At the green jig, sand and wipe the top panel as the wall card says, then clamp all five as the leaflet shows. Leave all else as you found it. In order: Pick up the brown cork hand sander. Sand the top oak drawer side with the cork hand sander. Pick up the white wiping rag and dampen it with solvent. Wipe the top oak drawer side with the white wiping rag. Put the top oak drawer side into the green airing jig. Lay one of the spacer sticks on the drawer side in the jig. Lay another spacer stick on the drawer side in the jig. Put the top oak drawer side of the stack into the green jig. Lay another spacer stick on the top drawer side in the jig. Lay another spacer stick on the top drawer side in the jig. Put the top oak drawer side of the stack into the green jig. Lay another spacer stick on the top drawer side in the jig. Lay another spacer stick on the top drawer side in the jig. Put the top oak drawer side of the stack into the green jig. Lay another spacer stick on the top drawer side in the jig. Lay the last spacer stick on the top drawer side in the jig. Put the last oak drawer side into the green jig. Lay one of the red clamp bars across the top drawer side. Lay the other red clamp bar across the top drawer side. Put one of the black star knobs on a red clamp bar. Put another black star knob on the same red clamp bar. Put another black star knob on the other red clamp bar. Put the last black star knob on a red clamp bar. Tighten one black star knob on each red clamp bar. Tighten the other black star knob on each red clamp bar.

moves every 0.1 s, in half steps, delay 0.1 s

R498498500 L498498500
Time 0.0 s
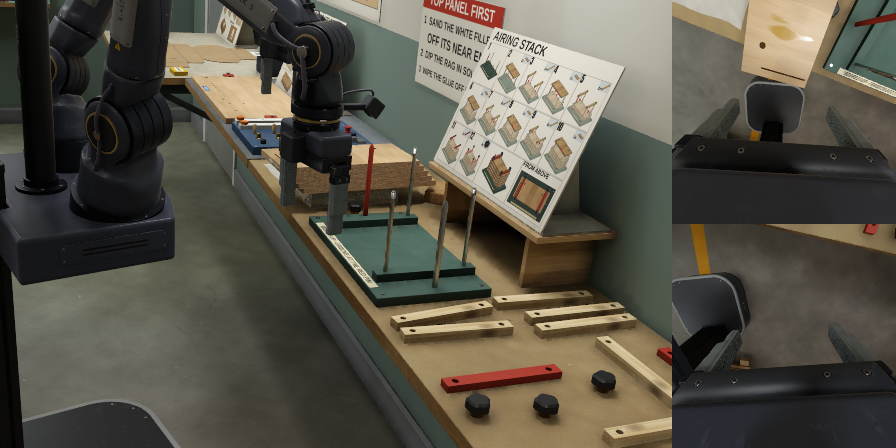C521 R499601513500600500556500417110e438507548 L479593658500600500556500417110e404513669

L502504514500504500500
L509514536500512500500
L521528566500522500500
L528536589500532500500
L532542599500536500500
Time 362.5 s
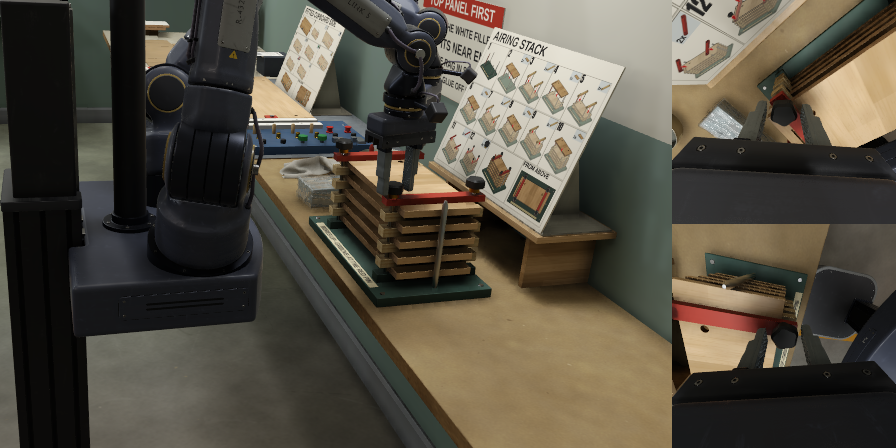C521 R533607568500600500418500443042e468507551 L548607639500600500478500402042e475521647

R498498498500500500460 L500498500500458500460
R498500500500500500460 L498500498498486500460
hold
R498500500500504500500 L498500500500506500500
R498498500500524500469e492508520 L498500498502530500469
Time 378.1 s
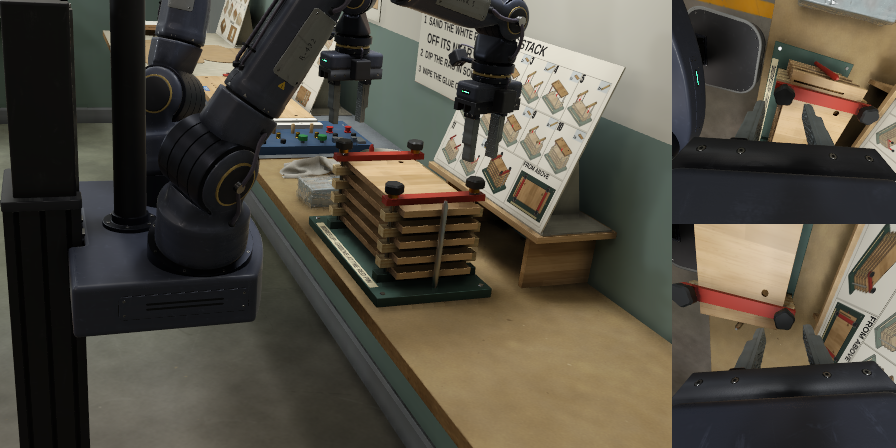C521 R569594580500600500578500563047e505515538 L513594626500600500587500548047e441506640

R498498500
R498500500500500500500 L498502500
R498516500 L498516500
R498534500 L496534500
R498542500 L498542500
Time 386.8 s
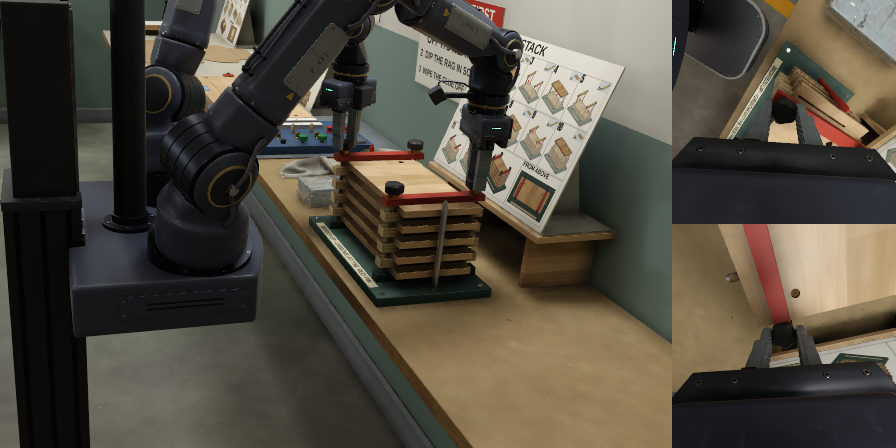C521 R568606580500600500503500600030e510518535 L512607626500600500579500561029e447506639

R498500498500618500500 L498500498500618500500
R498500498500620500500e483496534 L498500498500620500500
R498500498500620500500 L498500498500620500500
R498500498500620500500 L498500498500620500500
R500500498500618500500 L498500498500618500500
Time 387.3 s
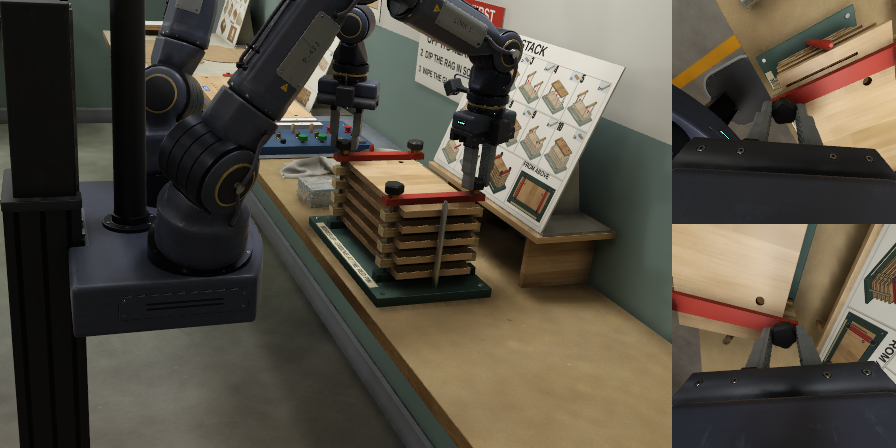C521 R568606580500600500590500545030e506517543 L512607626500600500591500459029e447508643

R500500498500618500500 L498500498500618500500e504508522
R500500498500620500500e483504538 L498500498500620500500
R500500498500616500500 L498500498500616500500
R500500498500618500500 L498500498500618500500
R500500498500620500500 L498500498500620500500
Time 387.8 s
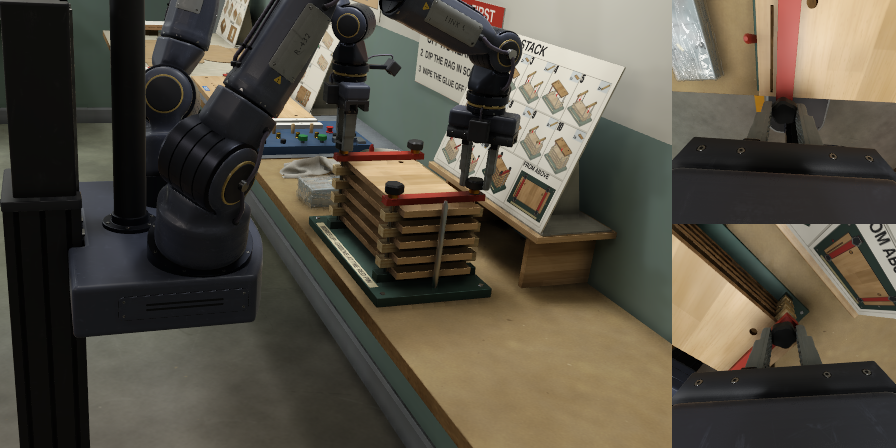C521 R568606580500600500582500443030e502518551 L512607626500600500509500400029e447509647

R500500498500620500500e485508542 L498500498500620500500
R500500498500620500500 L498500496500620500500
R500500498500620500500 L498500496500622500500
R500500498500620500500e487516542 L498500496500620500500
R500500498500618500500 L498500496500618500500
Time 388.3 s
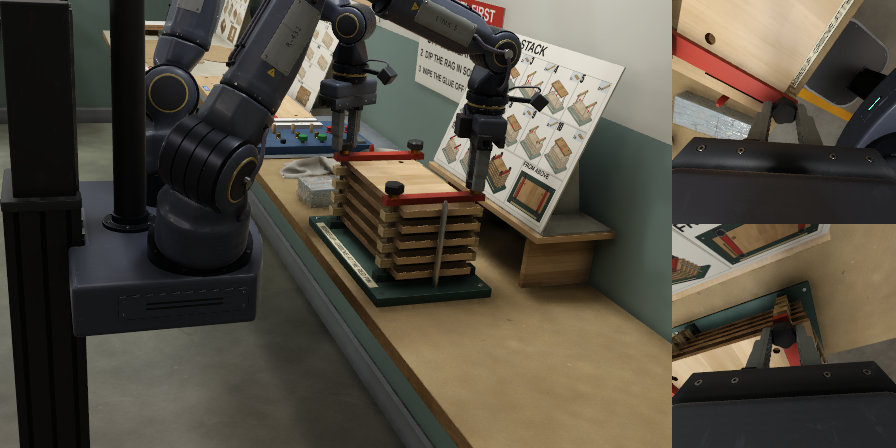C521 R568607580500600500488500401030e497520561 L512607627500600500416500446029e448511651

R500500498500618500500 L498500496500618500500
R500500496500618500500e489522542 L498500496500618500500
R500500496500620500500 L498500496500618500500
R500500496500618500500 L498500496500618500500
R500500496500618500500 L498500496500620500500
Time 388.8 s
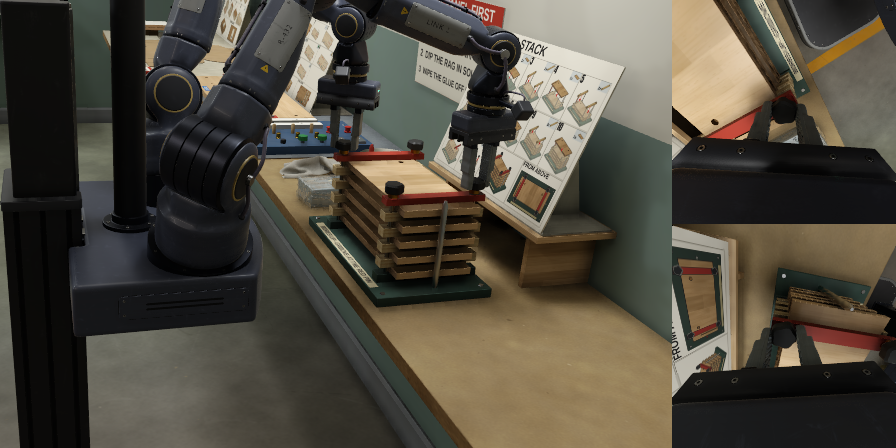C521 R568607580500600500412500453030e494524569 L512607627500600500407500537029e448512654

R500500496500618500500e491530542 L498500496500620500500
R500500496500618500500 L498500496500618500500
R500500496498620500500 L498500498500616500500
R500500496498620500500 L498500498500600500500
R500500496500616500500e497536534 L498500498500578500500
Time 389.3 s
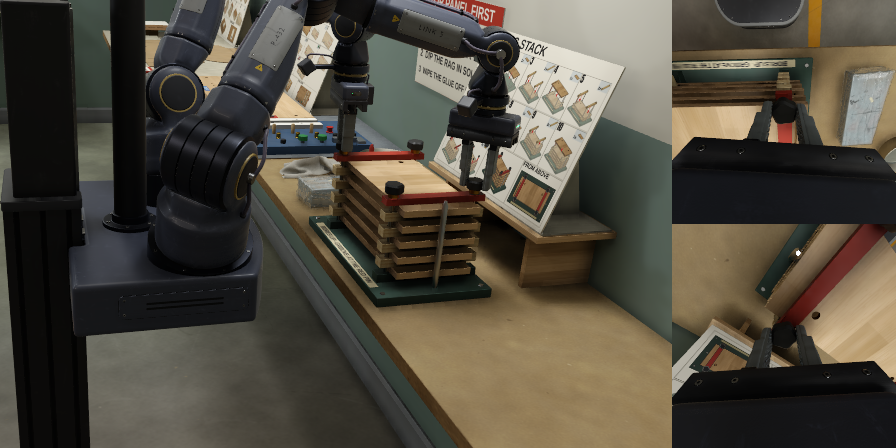C521 R568607580500600501416500555030e492530579 L513607626500600500488500599029e449515659

R500500496500600500500 L498500498500544500500
R498500496500578500513 L498500498500516500513
R498500496500544500500
R498500496500518500500
hold
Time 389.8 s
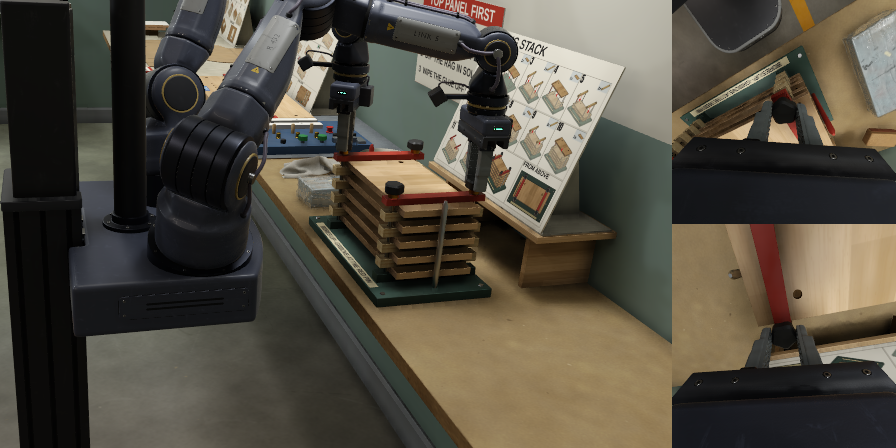C521 R568607580500600500479500598037e491536585 L513607626500600500525500597029e450516661

hold
hold
L498498498
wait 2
R500498498500470500500 L498498498500472500500
R500498498500438500500 L498498498500440500500
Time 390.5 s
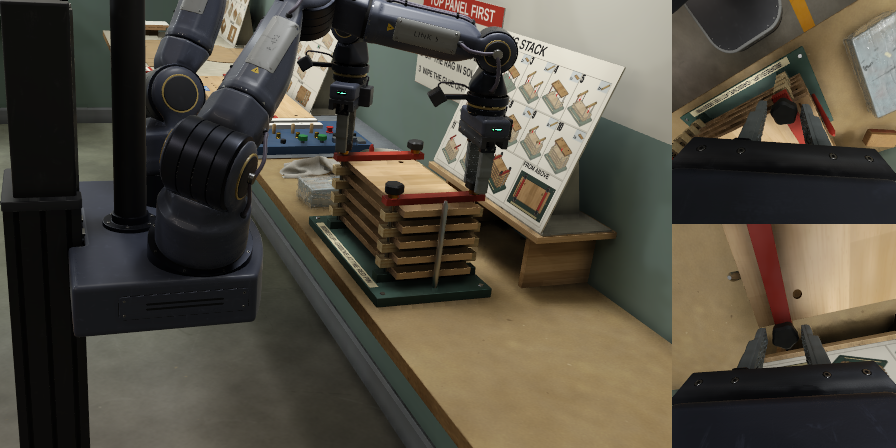C521 R568607580500600500479500598042e491536584 L512607626500600500523500597042e450516661

R498498498500410500500 L500498498502410498500
R498500498500394500500e506478476 L500500498500392500500
R498500498500384500500 L498500498500382500500
R500498498500380500500 L498498498500380500500
R498496498500380500500 L498498498500382500500
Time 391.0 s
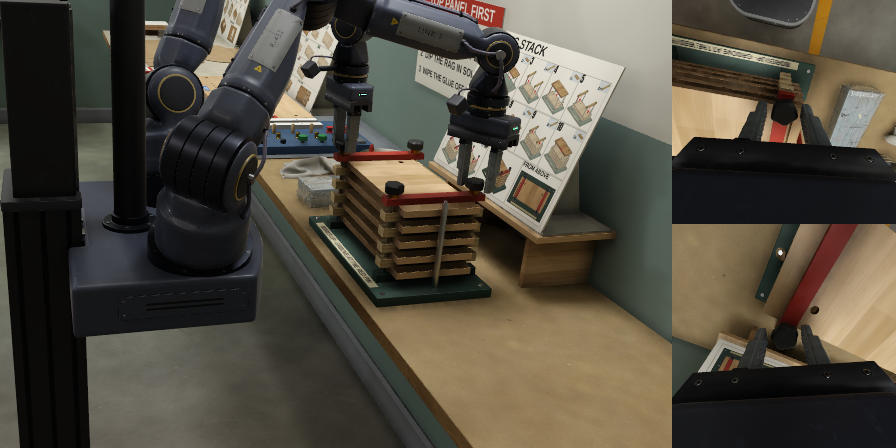C521 R569607580500600500416500555043e492531579 L512607626500600500448500585042e449514657

R498498498500382500500e509476468 L498498498500382500500
R498500498500380500500 L498498498500380500500
R498500498500380500500 L498498498500380500500
R498498498500384500500 L498500498500382500500
R498498498500382500500e513484464 L498498498500382500500
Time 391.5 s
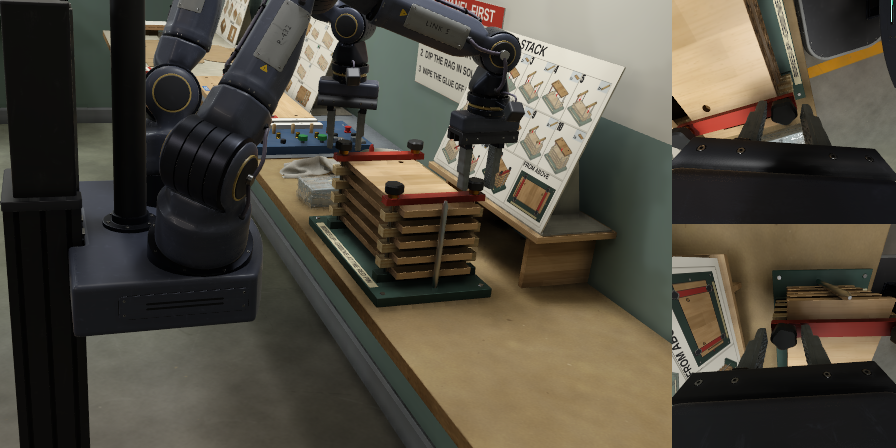C521 R568607580500600500418500443043e495522567 L512607626500600500401500484042e448511651

R498498500502382500500 L498498498500382500500
R498498500500384500500 L500498500500384500500
R498498498500382500500 L500500500500382500500
R498498498500382500500e517490466 L498500498500382500500
R498498498500382500500 L498498498500380500500
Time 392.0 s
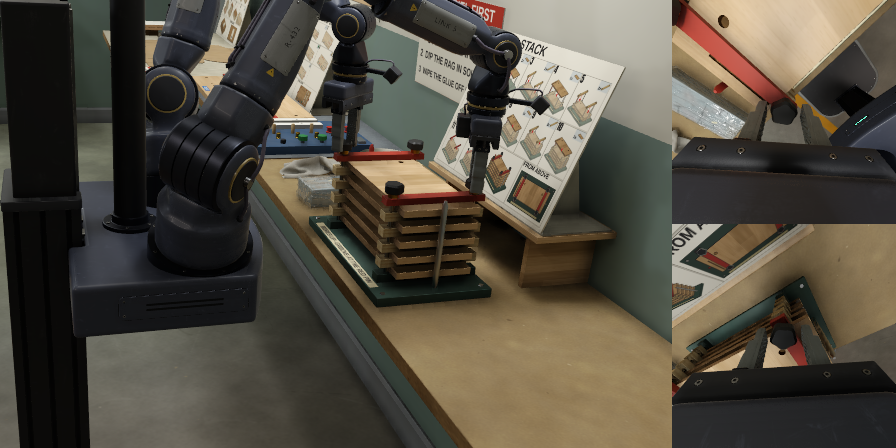C521 R568607580500600500501500400043e498519559 L512607626500600500457500410042e448510648

R498500500500382500500 L498498498500382500500
R500500500500382500500 L498498498500382500500
R500498498500380500500e517498468 L498500498500380500500
R498498498500384500500 L498498500500382500500
R496498498500384500500 L498498500500384500500
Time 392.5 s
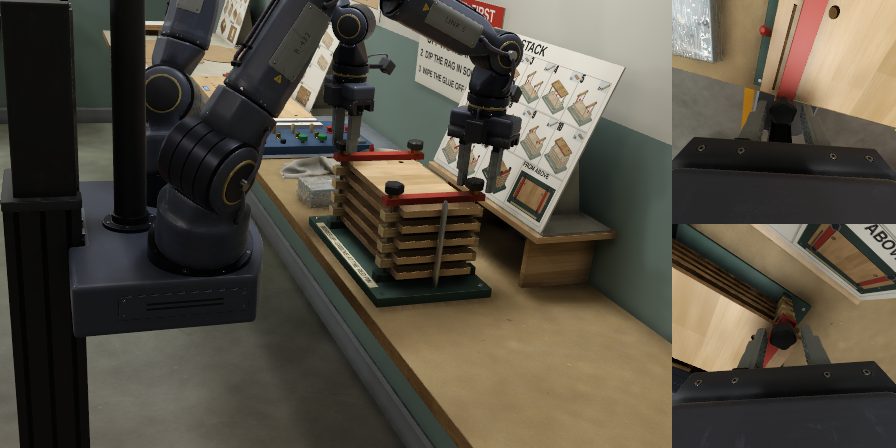C521 R569607580500600500589500454043e503517549 L512607626500600500560500420042e447508644

R498498500500380500500 L498498500500380500500
R498498500502380500500 L498500498500380498500
R498500500502380500500e517504474 L498500498500380498500
R498498498500382500500 L498498498500382500500
R498498500500382498500 L498498500500382500500
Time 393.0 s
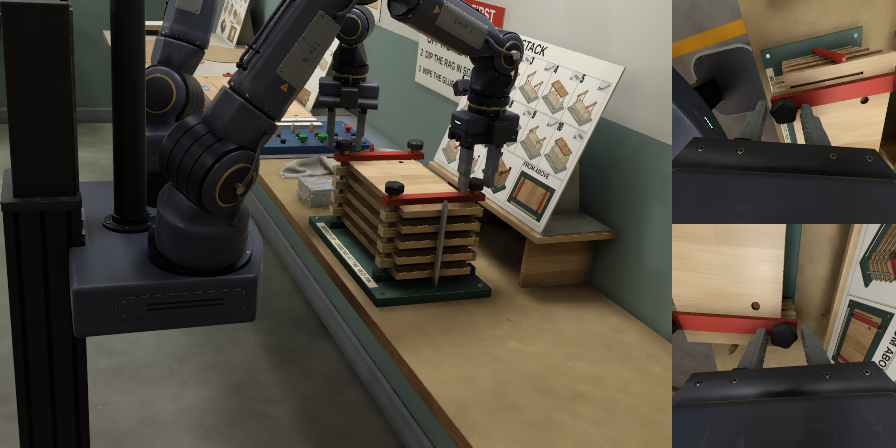C521 R568607580500600500577500563043e508518540 L512607626500600500597500523042e447507640

R498498500500380500500 L500498500500382500500
R498500498500382500500 L498500498500402500500
R498498498500386500500 L498500500500424500500
R498498498500402500500e510504484 L498498500500456500500
R498496500500422500460 L498496500500484498460e500500506
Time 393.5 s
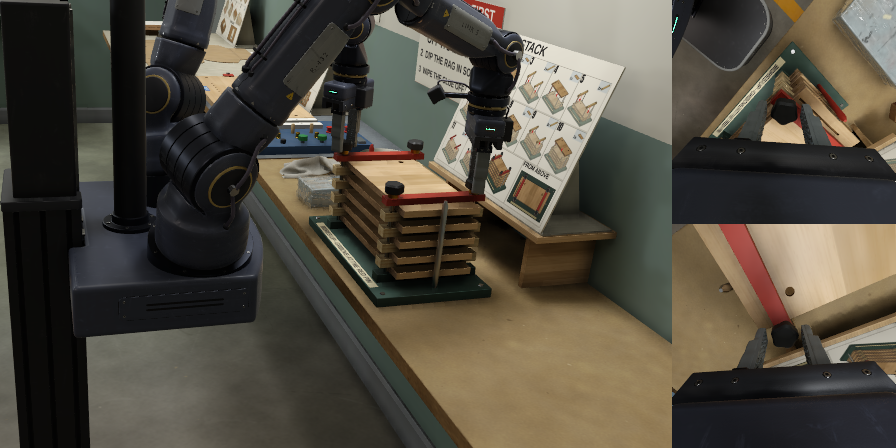C521 R568607580500600500483500599043e512519533 L512607626500600500544500590042e447506636

R498498500502456500460 L498498500500498498460
R498500500502486500460 L498500500500500500460
L498500498500500500461
R498500500500504500500 L498500498500506500500
R500500498500528500470 L498500498500530500500
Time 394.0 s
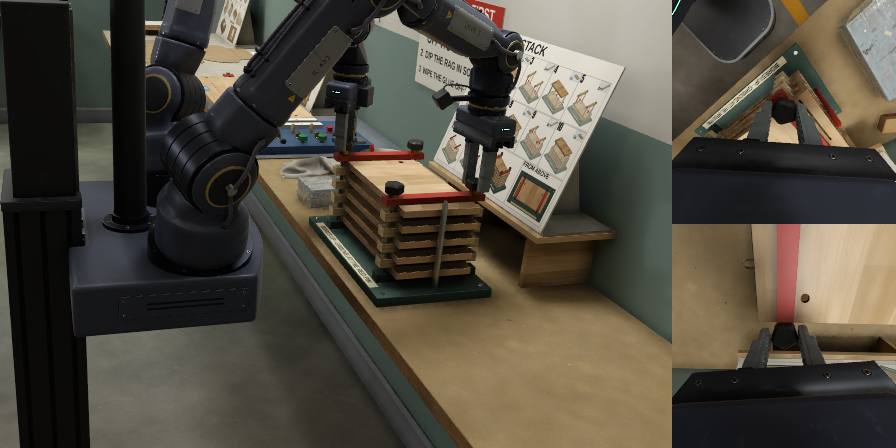C521 R568607580500600501457499590030e513519532 L513607626500600500542500591029e447506637

R500500498498558500500 L498500498500558500500
R500500498498590500500 L498500498500588500500
R498500498500610500500 L498500498500608500500
R498500498500618500500 L498500498500618500500
R498500498500618500500e483496532 L498500498500618500500
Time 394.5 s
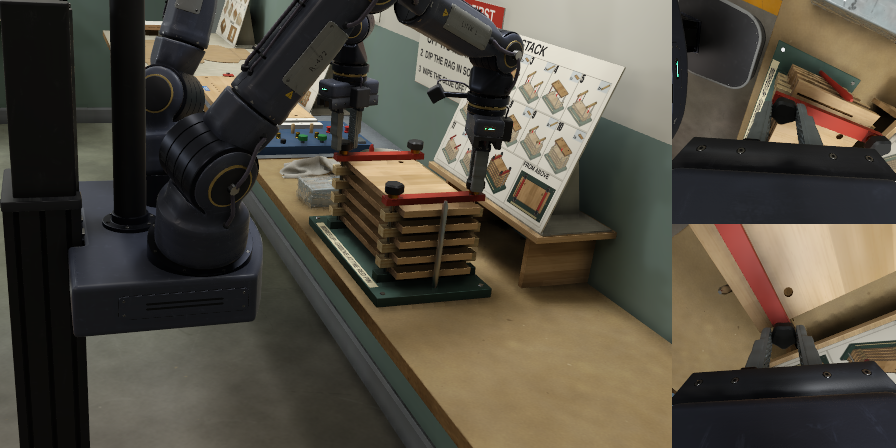C521 R568607580500600501525500597030e510518536 L512607626500600500590500543029e447507640

R498500498498618500500 L498500498500618500500
R500500498498620500500 L498500498500618500500
R500500498500620500500 L498500498502620500500
R500500498500618500500 L498500498502618500500
R500500498500618500500e483502538 L498500498500620500500
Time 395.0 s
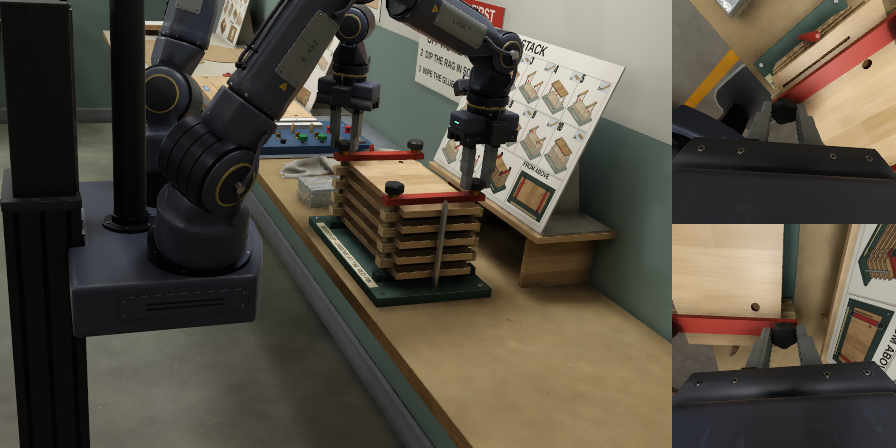C521 R568607580500600501594500535030e506517542 L512607626500600500587500450029e447508643

R500500498500618502500 L498500498500618500500
R500500498500618502500 L498500498500618500500
R500500498500618500500 L498500498500618500500
R500500498500620500500e485506542 L498500498502622500500
R500500498500618502500 L498500498502618500500
